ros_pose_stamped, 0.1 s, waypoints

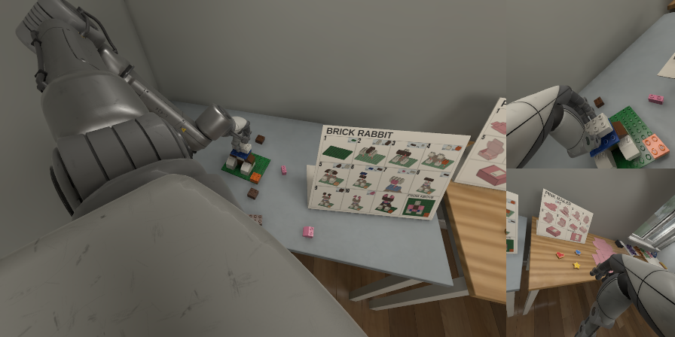R 588 -381 355, 0 0 -100, 100 -2 0, 104, tips 9 -10 133, 25 112 135, 7 113 135, -11 113 131. L 380 541 118, 1 0 -100, -86 -52 -1, 25, tips 15 -28 134, 26 -69 135, 8 -70 134, -11 -46 60. Base. Head 55 55. Camera 95 60 765, 33 47 -82, 82 -57 0
right_pose: {position: {x: 0.5883, y: -0.3811, z: 0.3554}, orientation: {x: 0.714, y: 0.700, z: -0.001, w: 0.000}}
right_gripper: {position: 0.1037}
right_thumb: {thumb_x: 0.0087, thumb_y: -0.0102, thumb_z: 0.1330}
right_index: {index_x: 0.0249, index_y: 0.1123, index_z: 0.1349}
right_middle: {middle_x: 0.0065, middle_y: 0.1127, middle_z: 0.1353}
right_ring: {ring_x: -0.0114, ring_y: 0.1131, ring_z: 0.1313}
left_pose: {position: {x: 0.3797, y: 0.5408, z: 0.1179}, orientation: {x: -0.871, y: 0.491, z: -0.004, w: 0.001}}
left_gripper: {position: 0.0250}
left_thumb: {thumb_x: 0.0150, thumb_y: -0.0283, thumb_z: 0.1337}
left_index: {index_x: 0.0262, index_y: -0.0692, index_z: 0.1346}
left_middle: {middle_x: 0.0077, middle_y: -0.0699, middle_z: 0.1344}
left_ring: {ring_x: -0.0108, ring_y: -0.0464, ring_z: 0.0601}
base: {forward: 0.0000, left: 0.0000, turn_left: 0.000}
head: {pan: 0.959, tilt: 0.961}

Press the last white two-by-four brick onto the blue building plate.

right_pose: {position: {x: 0.5887, y: -0.3812, z: 0.3549}, orientation: {x: 0.714, y: 0.700, z: 0.001, w: -0.002}}
left_pose: {position: {x: 0.3795, y: 0.5409, z: 0.1172}, orientation: {x: -0.868, y: 0.497, z: -0.004, w: 0.001}}
left_gripper: {position: 0.0106}
left_thumb: {thumb_x: 0.0201, thumb_y: -0.0724, thumb_z: 0.1136}
left_index: {index_x: 0.0222, index_y: -0.0491, index_z: 0.1275}
left_middle: {middle_x: 0.0056, middle_y: -0.0502, middle_z: 0.1255}
left_ring: {ring_x: -0.0108, ring_y: -0.0452, ring_z: 0.0613}
base: {forward: 0.0001, left: -0.0002, turn_left: 0.000}
head: {pan: 0.950, tilt: 0.960}
